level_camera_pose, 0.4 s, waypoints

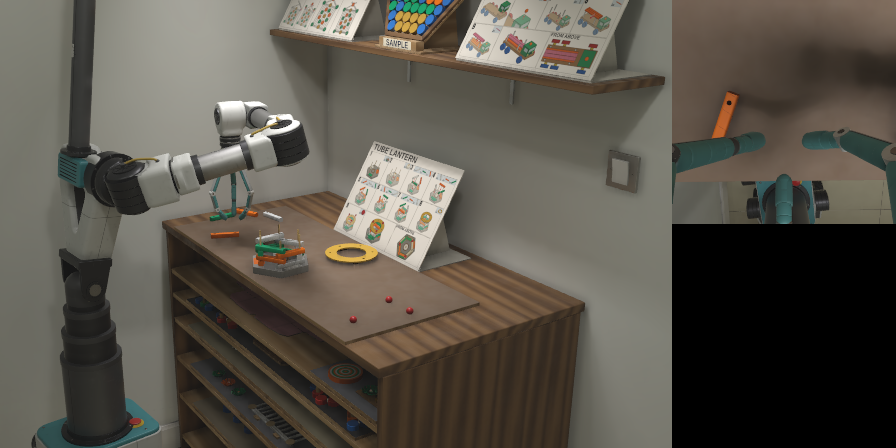R -297 761 2364, 0 100 -1, 5 -1 -100, 38, tips 0 -26 200, 22 13 199, -22 13 199. Base. Camera 863, 0 32 95, 100 0 0
R426690841500600499505499400038t500500500i500500500m500500500 B500500500

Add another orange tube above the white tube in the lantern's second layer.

R417703857500600500519500402038t500499499m501500500
